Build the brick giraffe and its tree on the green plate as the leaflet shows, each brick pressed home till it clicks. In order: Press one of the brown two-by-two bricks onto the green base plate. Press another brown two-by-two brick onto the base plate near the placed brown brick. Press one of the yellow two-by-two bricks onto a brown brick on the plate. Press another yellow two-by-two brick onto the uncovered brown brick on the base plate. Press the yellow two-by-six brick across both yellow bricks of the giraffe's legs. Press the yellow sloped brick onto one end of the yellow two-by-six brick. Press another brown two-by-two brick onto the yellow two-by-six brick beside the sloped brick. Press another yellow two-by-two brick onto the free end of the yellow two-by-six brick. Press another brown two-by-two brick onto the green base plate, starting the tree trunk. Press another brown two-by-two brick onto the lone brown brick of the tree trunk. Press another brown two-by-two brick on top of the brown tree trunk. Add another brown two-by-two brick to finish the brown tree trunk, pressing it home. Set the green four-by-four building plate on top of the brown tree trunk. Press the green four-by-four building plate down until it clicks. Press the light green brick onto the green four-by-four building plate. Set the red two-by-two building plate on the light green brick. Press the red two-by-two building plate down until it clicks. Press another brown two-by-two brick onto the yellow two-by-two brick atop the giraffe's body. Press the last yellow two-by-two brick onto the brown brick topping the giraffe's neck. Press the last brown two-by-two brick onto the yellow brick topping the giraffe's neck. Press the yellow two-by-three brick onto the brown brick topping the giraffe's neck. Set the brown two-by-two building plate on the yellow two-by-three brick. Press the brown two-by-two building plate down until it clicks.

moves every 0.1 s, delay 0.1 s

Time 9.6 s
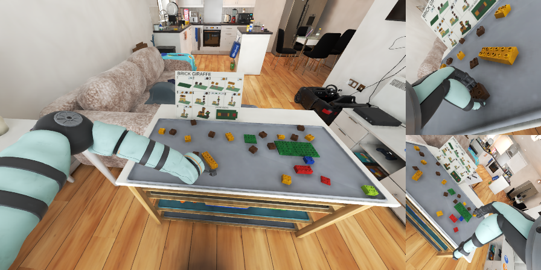C543 R611540280501600500499500600080t513490603i518589604m503590605e631530195 L489630331500600500521500402031t513482605i518439606m504439605e432544300 E500531

hold
L499491499
L500483500
L501475506500499500500t499498499i500501499
L501469515500498500500
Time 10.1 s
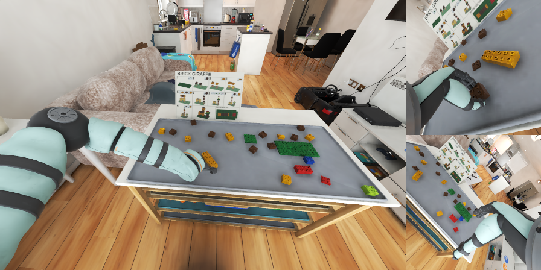C543 R611540280501600500499500600080t513490603i518589604m503590605e631530195 L489625332500600500521500402030t513482605i518439606m504439605e431542300 E500531

L502470527500497500500
L504475536500496500500
L505482540500496499500t500498500
L505488539500497499500m500501499
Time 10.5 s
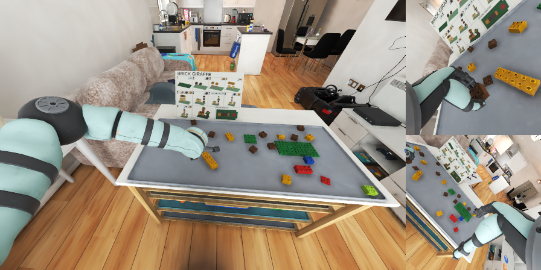C543 R611540280501600500499500600080t513490603i518589604m503590605e631530195 L491614345500600499526499403030t512482604i518440605m504439605e432537299 E500531

L503499530501498500500
L501508519501498500500t501498500i500501500
L500510508
L500508501
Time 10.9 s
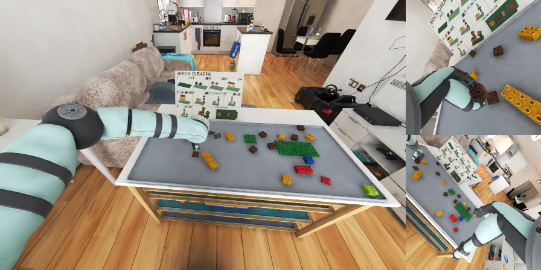C543 R610540280501600500499500600080t513490603i518589604m503590605e631530195 L492614357500600499530499404030t512482604i518440605m504439605e438541300 E500531

L499505499
Lm499501500
hold
L499498499
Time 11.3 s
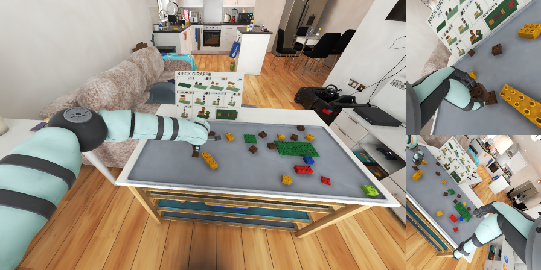C543 R610540280501600500499500600080t513490603i518589604m503590605e631530195 L492617357500600500529500404030t513482604i518440605m503439605e439543300 E500531

hold
Lm501502501
B503494494
Li500502501 B509483483
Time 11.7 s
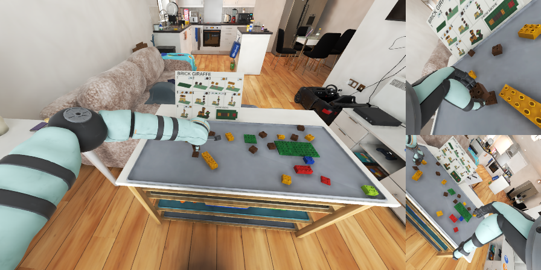C543 R611540280501600500499500600080t513490603i518589604m503590605e631530195 L492617357500600500529500404030t513482604i518440605m503440606e439543300 E500531

B515472471
Lm500501499 B520462462
Lt500497500 B524454454
Li500501499 B527448449
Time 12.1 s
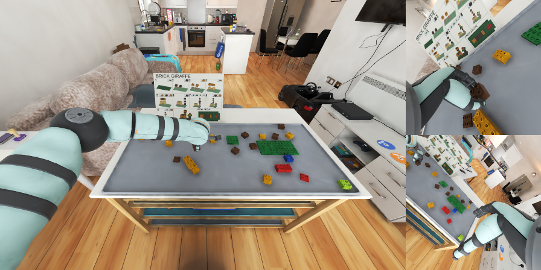C543 R611540281501600500499500600080t513490603i518589604m503590605e630530196 L493617358501600500529499404029t513482605i518440606m504440606e436543298 E500531

Lm500501499 B528446446
B527446446
Lt499497499 B526449448
B523454454
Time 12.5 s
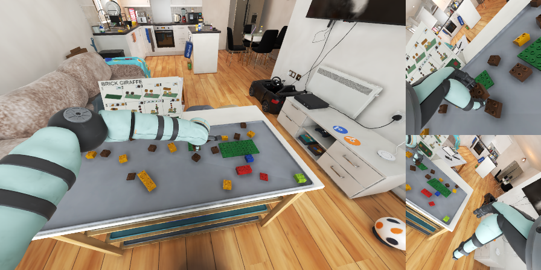C543 R611540280500600500499500600080t513490603i518589604m503590605e628530195 L492617357500600499529499404029t513482605i518440605m504440605e434543297 E500531

B519462461
B515472471
B509484483
B503494494
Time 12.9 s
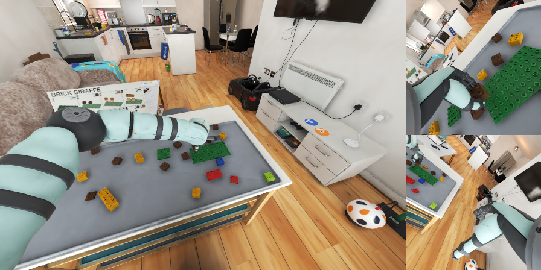C543 R610541280500600500499500600080t513490603i518589604m503590605e628530194 L491617357500600500530500404029t512482604i518440605m504440605e435542299 E500531

Lt500497500
L497498498
hold
hold
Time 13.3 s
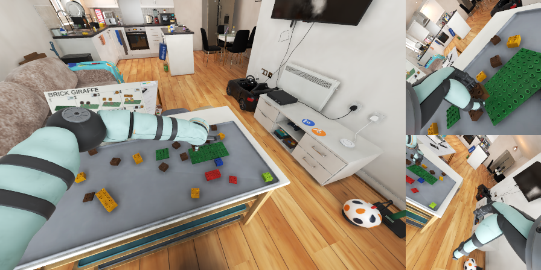C543 R610540280501600500499500600080t513490603i518589604m503590605e632530195 L492617357501600500529500404029t512482605i518440605m504440605e439543301 E500531

Lt501497499i500501499
hold
hold
hold
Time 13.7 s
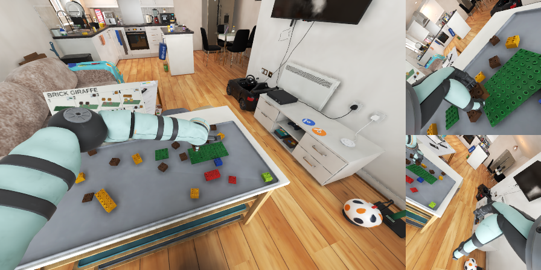C543 R610540280500600500499500600080t513490603i518589604m503590605e631530195 L492617357500600500529500404029t513481604i518440605m504440605e438543300 E500531

hold
hold
L499505499i500501500
L498510499t500498500
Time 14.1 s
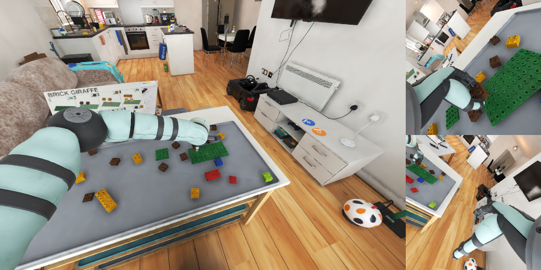C543 R611540280500600500499500600080t513490603i518589604m503590605e631530195 L492617357500600500529500404029t513481604i518440605m504440605e439543300 E500531

L497510499
L498507499
Li500502501
Lm499501500
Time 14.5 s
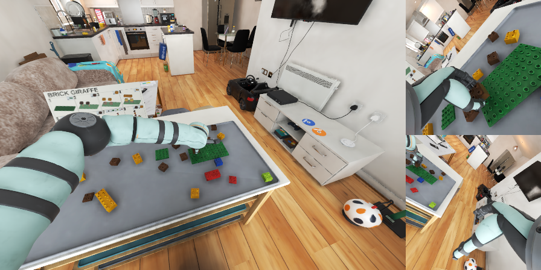C543 R610540280501600500499500600080t513490603i518589604m503590605e631530195 L492621357500600500529499404030t513482604i518440605m504440605e439546300 E500531

Lt500497500
L499499499
L499499499
hold
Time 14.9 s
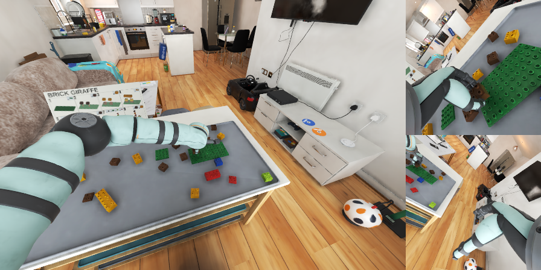C543 R610540280500600500499500600080t513490603i518589604m503590605e631530195 L491622357500600500529500404029t513482605i518440606m503440605e439546301 E500531

Lm501501500
Li499502499
hold
hold
Li500501499
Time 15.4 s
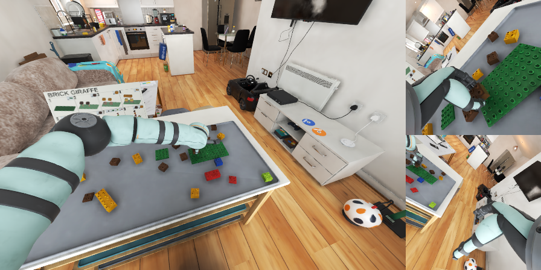C543 R610540280501600500499500600080t513490603i518589604m503590605e631530195 L492622357500600500529500404029t513482605i517440606m503440605e439546301 E500531

hold
hold
hold
Lt499497499m500502500
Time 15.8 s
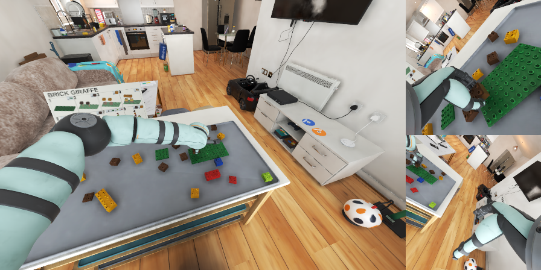C543 R610540280501600500499500600080t513490603i518589604m503590605e631530195 L492622357500600500529500404029t513482605i517440605m504440605e439546301 E500531

Li501502500
hold
hold
hold
